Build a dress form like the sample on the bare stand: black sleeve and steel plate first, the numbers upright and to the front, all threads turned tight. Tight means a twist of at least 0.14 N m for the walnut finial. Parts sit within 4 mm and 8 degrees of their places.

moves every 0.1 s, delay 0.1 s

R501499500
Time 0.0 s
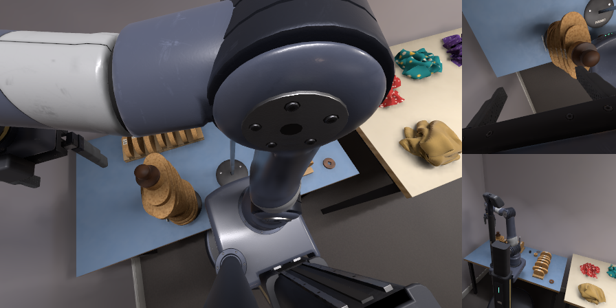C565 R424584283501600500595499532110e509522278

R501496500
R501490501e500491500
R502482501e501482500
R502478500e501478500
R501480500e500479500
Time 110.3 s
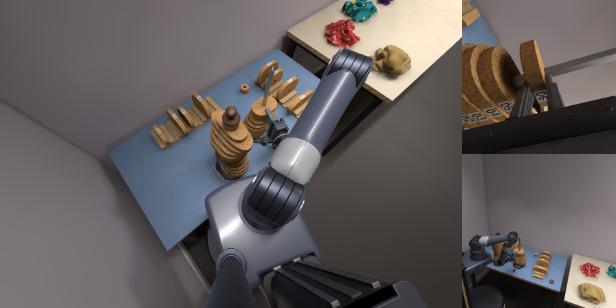C565 R539669381467500594500400500021e574588351

R501510499499500500505
hold
hold
hold
hold
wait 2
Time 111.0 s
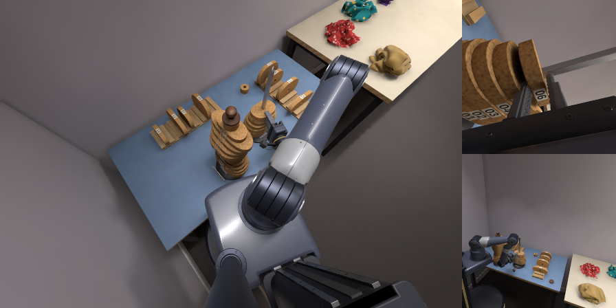C565 R539672381467501594500400501026e575594352

hold
R499499500
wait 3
R503499489
R507498479500500500513
R511492478499501502500
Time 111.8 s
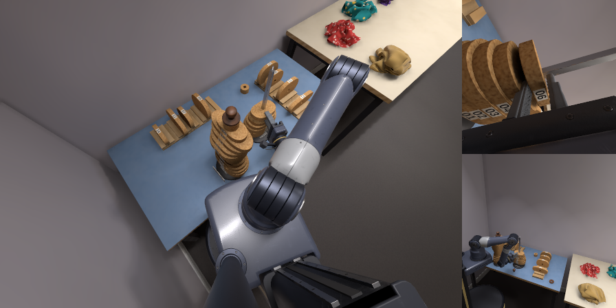C565 R539672380467501594500400501026e577594351

R513485484496503504500
R515471494494504506500
R515457506494504507500
R513451513495504507500
R511450516495505506500
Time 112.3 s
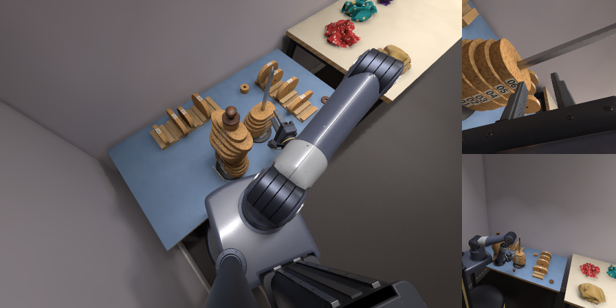C565 R546660375472505596509401508039e582578341

R508450517496505505500
R507449518497504505500
R505450518497504505500
R504450519496505505500
R501450520496505506500
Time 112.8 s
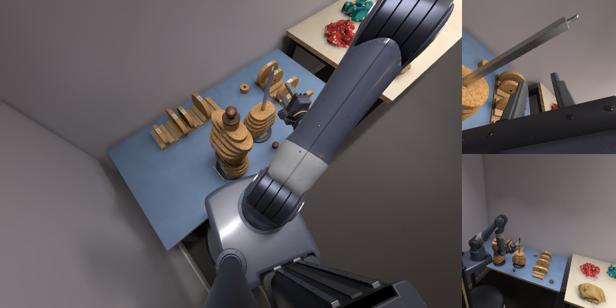C565 R552630385480510597521403515039e556537321

R498451521496505506500
R492451522496506506500
R486455521495506507500
R475463521494506508500
R465475521492505509500
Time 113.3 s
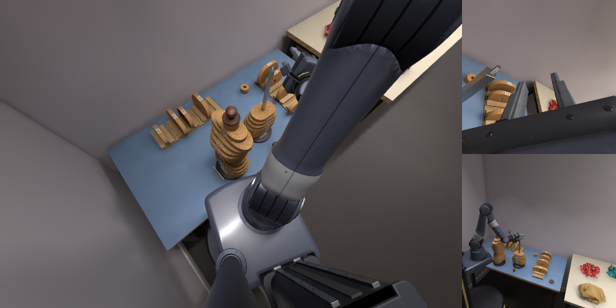C565 R549607396487516598533407519039e538524302

R456492518490504509500
R454508515489503509500
R453521512489501509500
R454530509488500508500
R456534507487500508500
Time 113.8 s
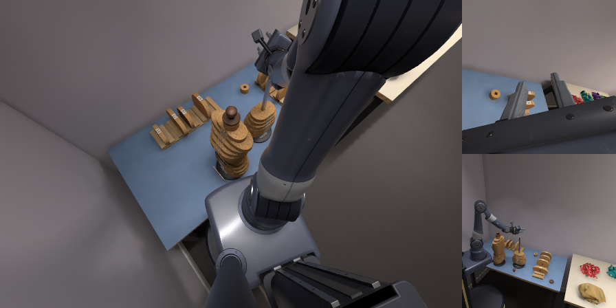C565 R526605406490531594549419532039e527522296

R457536506487499508500
R459537505487499507500
R459538504486498506500
R460538502486498506500
R461538501486499506500
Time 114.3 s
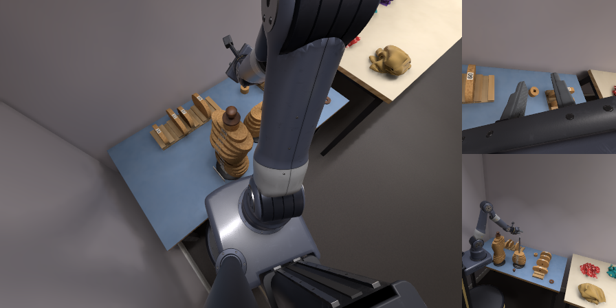C565 R503625409484552584559437551039e520527310

R460538500486500506500
R459538499486500506500
R460539497486500505500
R461539494485501504500
R461538492486501504500
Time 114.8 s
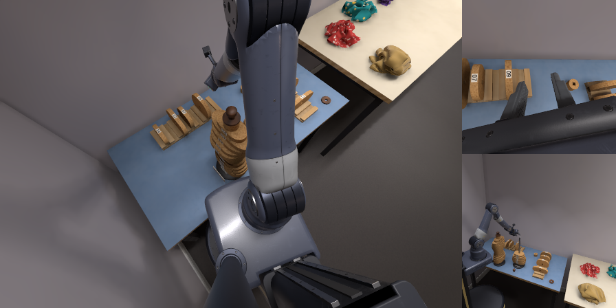C565 R481647409477570568565459564039e510535325

R461538490486502504500
R462540487486502503500
R463539486487503502500
R464539485487504502500
R465540485486505501500
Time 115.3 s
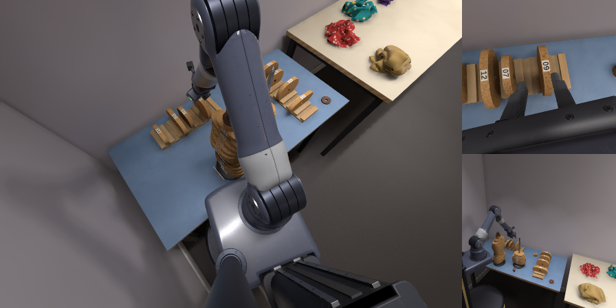C565 R461668404475584549569481569039e496548335

R470538486486505501500
R475535488487506500500
R482527492490505500500
R489519496492504500500
R496508498
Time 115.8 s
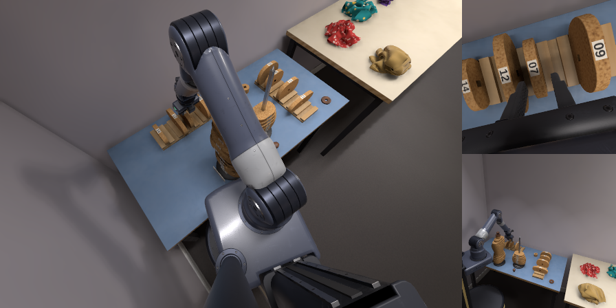C565 R445688398479593530576497564039e483563341

R500501499
hold
hold
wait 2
R502499500
hold
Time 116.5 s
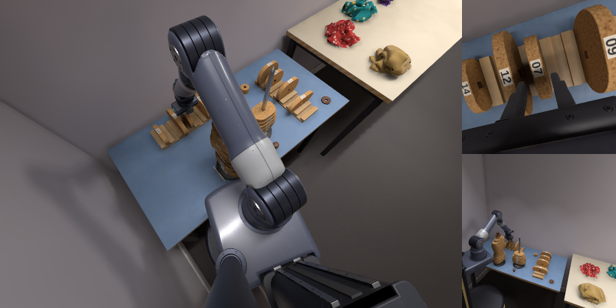C565 R444691398479594527578500563039e482565342

hold
hold
R499508502
R497517505
R497519505499500500500
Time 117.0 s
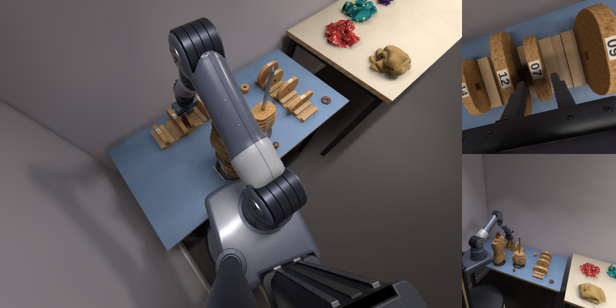C565 R444693399479594526578500563039e482566343

R498514504
R499507502
R500502500
hold
R501499499500500500461
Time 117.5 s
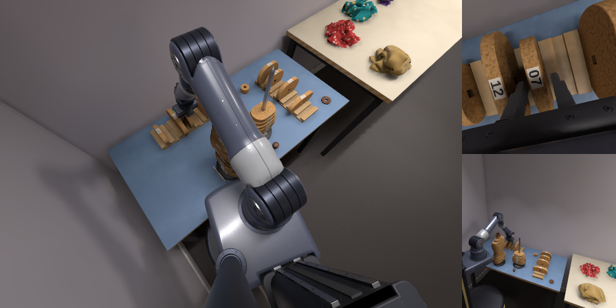C565 R443699400479594526578500563039e480572346

hold
hold
hold
hold
hold
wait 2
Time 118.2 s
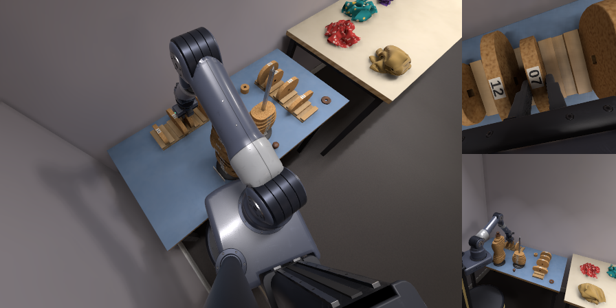C565 R443699400479594526578500563022e480572346

hold
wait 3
R501488499501500500500
R501477500502499501500
R502471502506496501500
R504472504511493501500
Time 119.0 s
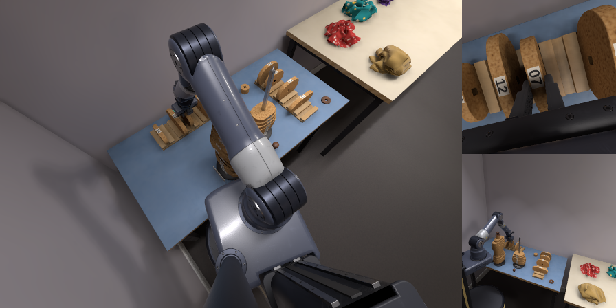C565 R443694400479594527577499564021e481569344

R507469506515492502500
R510465508517491503500
R512462509518491502500
R514461510518492501500
R516462511517493500500
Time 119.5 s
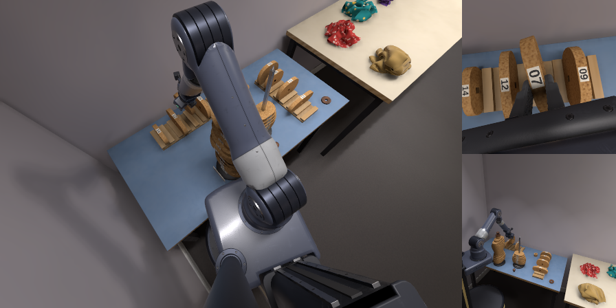C565 R447675404469581549566481573021e489553337

R518462512517493500500
R519462512518493499500
R521462513519494499500
R523461514518494498500
R524461514517493497500
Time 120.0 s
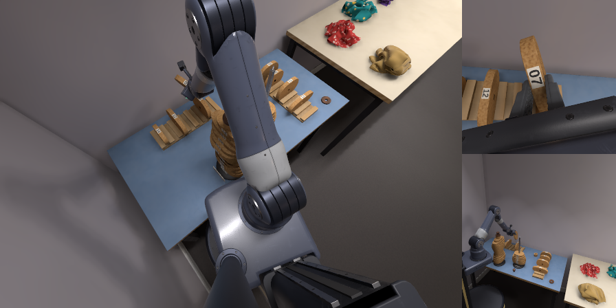C565 R457654411463562569556456570021e499544332

R526460514518492497500
R528459514518492497500
R531458513516491497500
R533457512515490496500
R535456510515489496500
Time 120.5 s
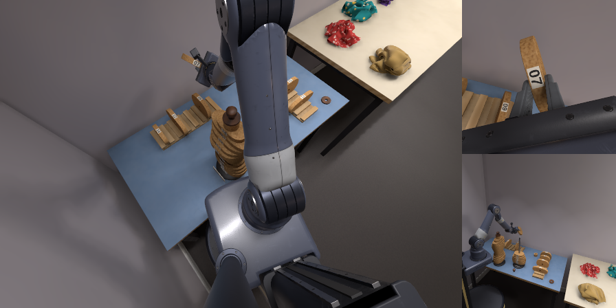C565 R470635418455543578543434561021e510538328

R536457509515489496500
R538458507514489496500
R539459503513489496500
R541461497513489496500
R542466492513489496500
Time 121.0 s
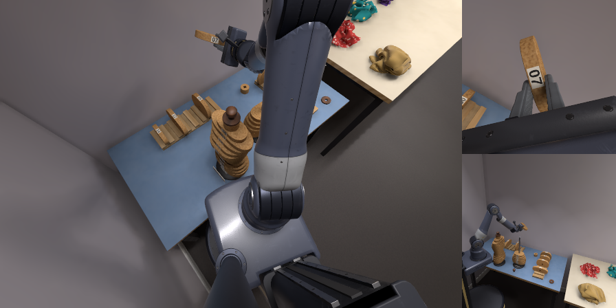C565 R490612422442527577526416549021e525532322

R543471485512490496500
R545476478511491496500
R544484473510491497500
R545489469510491498500
R544494467511492498500
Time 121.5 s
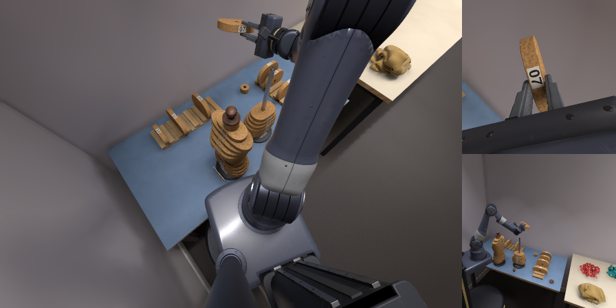C565 R513598413430516569511406533021e537529314

R543499465511493498500
R541505464511492498500
R539511464511492498500
R534518467511492499500
R527524471511492499500
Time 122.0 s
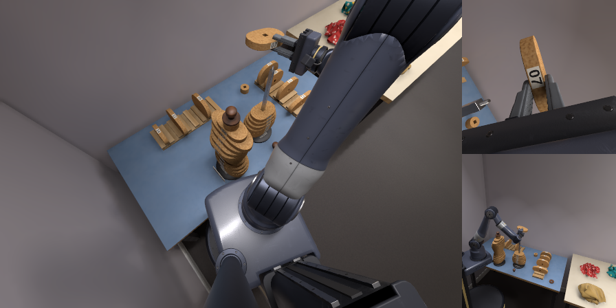C565 R536598394421507561503401515021e550531313

R516526481510493499500
R507523489508494499500
R501514496
R499505499502499500500
hold
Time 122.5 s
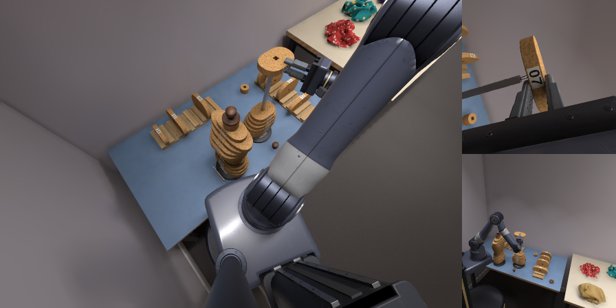C565 R544610384414499552501400500021e563540319

hold
hold
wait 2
R498500499
hold
hold
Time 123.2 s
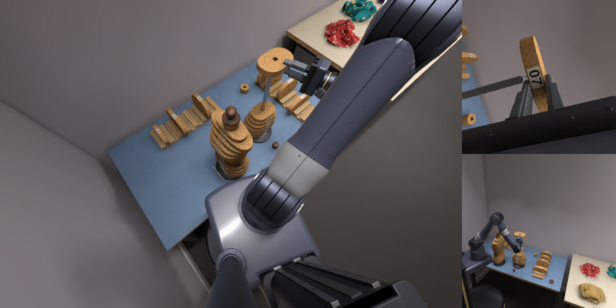C565 R543610384414499552501400500021e563540320

R500499500
hold
R500504500
R500512499499500500500
R500515500
R499513500
R499510499
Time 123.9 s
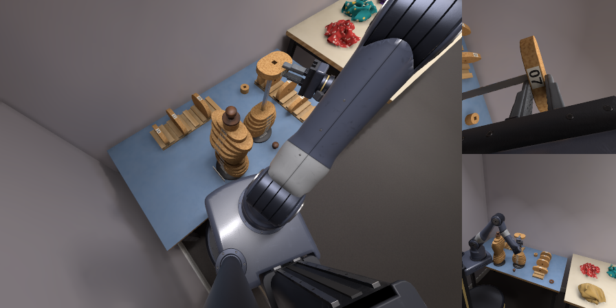C565 R543614384414499552501400501021e565542322

R499510499
R500507499
R500503500
hold
hold
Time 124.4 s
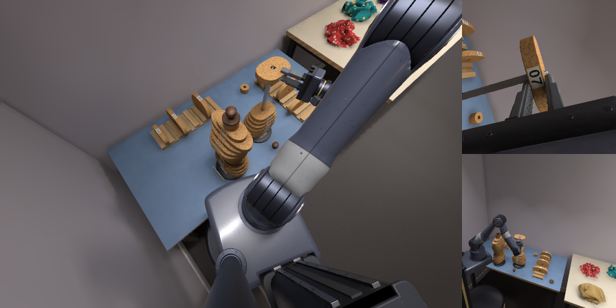C565 R543619384414500551501400501021e566544324

R500512499
R500525499
R500537500
R500544500
R500549499
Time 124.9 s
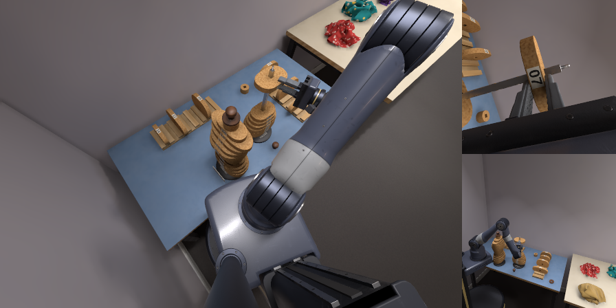C565 R543631384414499551501400500021e571551329

R500550499
R500549500
R500548500
R500540499
R500532499
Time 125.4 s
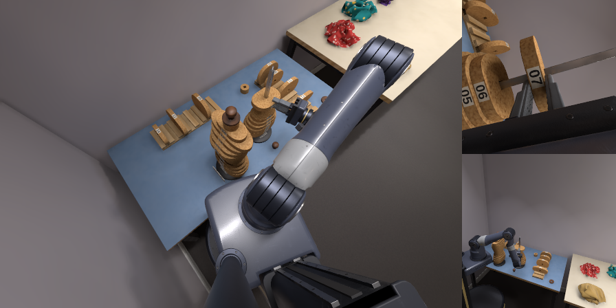C565 R543657384414499551501400500021e580573340

R500524500
R500517500500500499510
R500509500500500499505
hold
R499500499
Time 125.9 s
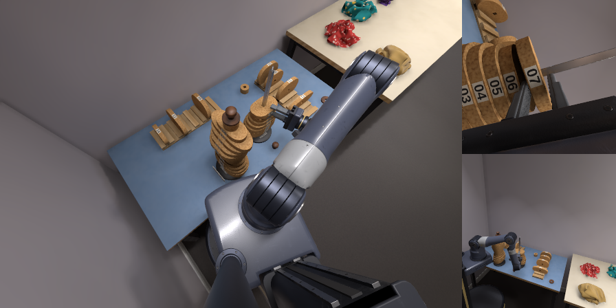C565 R543667384414500551500400500026e583584343

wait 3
R499499499
hold
hold
R508499493
R517499488500500500513
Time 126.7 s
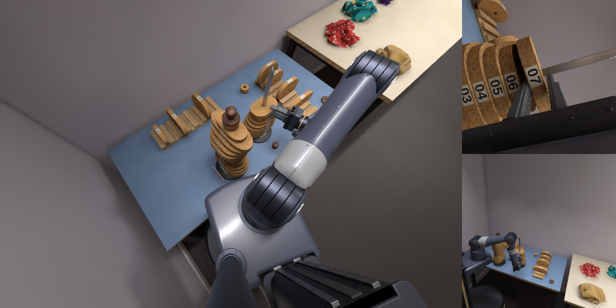C565 R543667384414500551500400500026e583584343

R524500486499502499500
R525501488497504496500
R525502493495507492500
R523503498494509489500
R520503503494511488500
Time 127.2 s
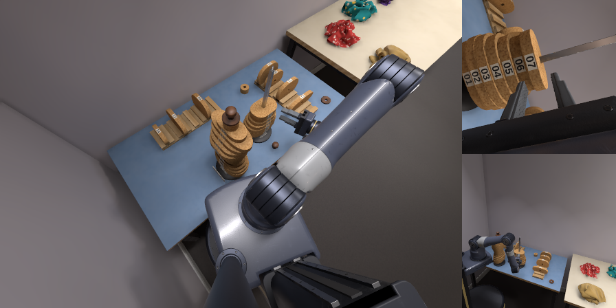C565 R556668379419510558492400506039e589580334

R518503506493511488500
R516504509493511488500
R516504510493511487500
R515503511493511487500
R515502511493511487500
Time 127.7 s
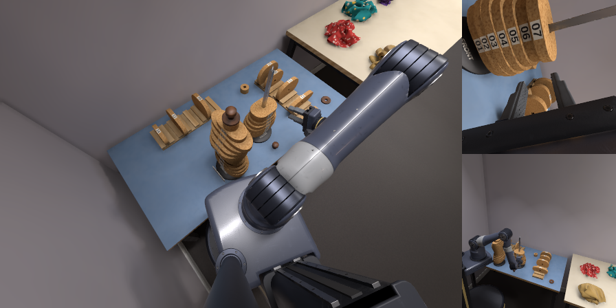C565 R566670383437535570473406522039e587569329

R515503511493511488500
R516503511493512488500
R515502510493512488500
R515502510493511488500
R516502511492511487500
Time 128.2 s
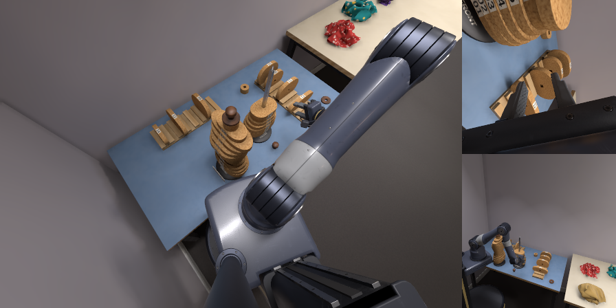C565 R575671389463556574460418541039e579559329

R516501510492511487500
R516500510492511488500
R517500510492511488500
R517500509493510488500
R516499508493509489500
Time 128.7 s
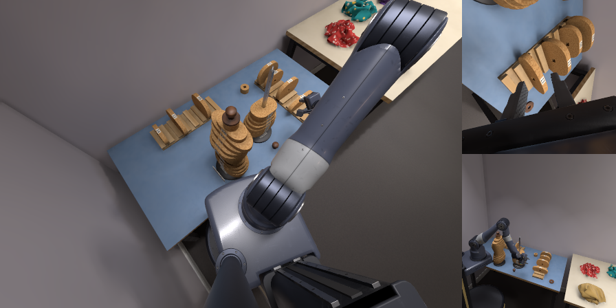C565 R584672395492572569453436561039e570552330

R513499506494508492500
R509498504495506494500
R505498502
hold
hold
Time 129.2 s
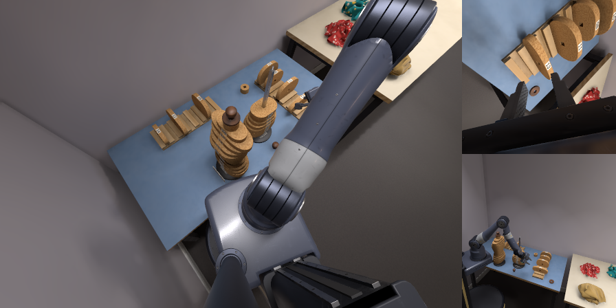C565 R589672397507577563453447571039e564549332

hold
B499498502
B497493509
B495486519
B492479529
B490472538
